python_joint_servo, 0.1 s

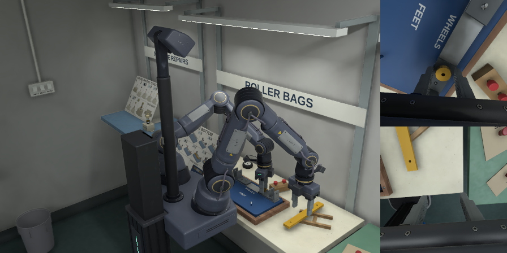R joints 28 6 -10 120 -21 44 -24, 293 -420 182, 0 0 -100, 0 -100 0, 58. L joints -14 72 36 89 -64 60 -164, 412 -103 67, 0 0 -100, 91 41 0, 37. Torso joints 590. Base. Camera -689 -1156 1030, 51 77 -38, 82 -57 -6
right.servo_j([0.483, 0.105, -0.178, 2.087, -0.368, 0.763, -0.416])
right.gripper.move(0.058)
left.servo_j([-0.238, 1.250, 0.628, 1.554, -1.117, 1.046, -2.861])
left.gripper.move(0.037)
torso.move(0.590)
base.move(0.000, 0.000, 0.000)

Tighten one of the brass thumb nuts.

left.servo_j([-0.242, 1.253, 0.627, 1.554, -1.116, 1.046, -2.860])
left.gripper.move(0.039)
